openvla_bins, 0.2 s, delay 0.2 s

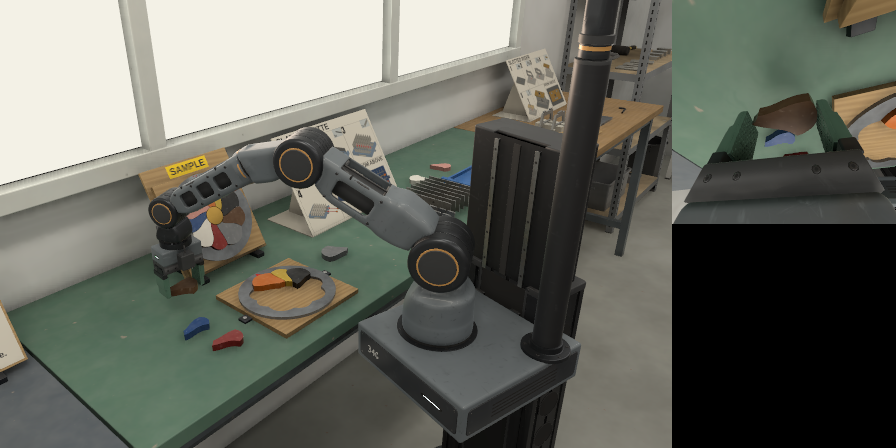R -349 135 1333, 1 90 43, 73 -30 61, 73. Base. Camera 755, -2 -90 -43

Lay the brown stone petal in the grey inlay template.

168 123 136 129 125 127 149 128 128 128
